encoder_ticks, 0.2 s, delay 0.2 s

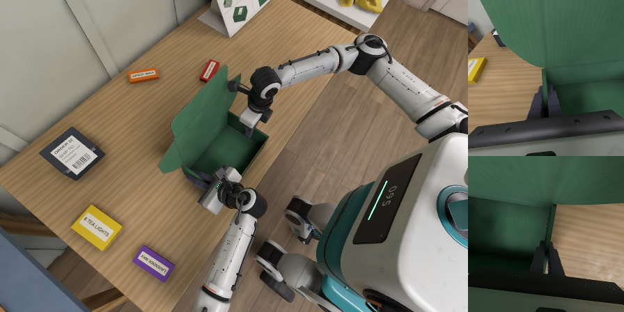R joints 86 26 -90 88 86 -89 59, 496 -106 43, 1 -1 -100, 5 -100 1, 9. L joints 55 40 -77 120 13 -83 82, 545 142 38, 77 2 -64, 6 -100 5, 9. Torso joints 286. Base. Camera 353 276 743, 17 -36 -92, -79 -60 9
3026,2344,1029,3051,3026,1037,2724,9,2672,2500,1176,3415,2194,1102,2985,9,286,0,0,2048

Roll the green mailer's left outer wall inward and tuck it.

3021,2350,1029,3052,3023,1043,2720,0,2691,2488,1153,3407,2196,1087,2970,0,286,0,0,2048
